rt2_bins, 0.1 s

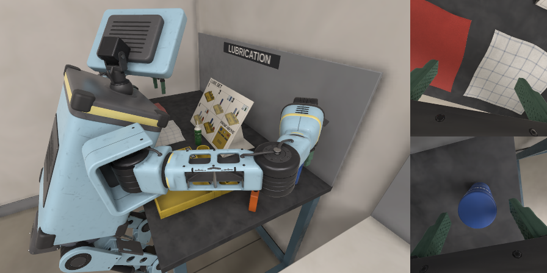R 638 -340 138, 15 -1 -99, -12 -99 0, 84. L 422 481 212, -1 0 -100, 0 -100 0, 110. Base. Camera 4 -680 629, 45 71 -53, 84 -54 -1

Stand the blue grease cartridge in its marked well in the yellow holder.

0 130 128 116 128 128 128 60 128 128 128 128 128 128 0 128 128 128
